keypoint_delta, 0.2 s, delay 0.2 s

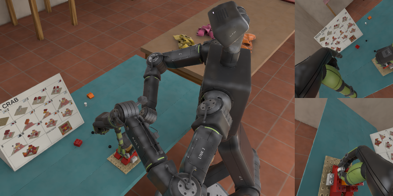R -52 1099 867, -2 100 -1, -87 -2 -49, 6, tips 15 34 124, 25 55 125, 6 57 125, -10 43 56, -22 42 51. L -112 829 745, 0 100 0, 76 0 -65, 72, tips 15 12 123, 15 -105 124, 6 -44 74, -10 -40 66, -22 -40 59. Base. Camera 1164, 2 65 76, 100 -4 0

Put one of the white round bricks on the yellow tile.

R499499500504500503497501498t500497500i500503500m500503500r500500500l500500500 L500500500496500503503500497t500500500i500500501m500500500r500500500l500500500 B500500500
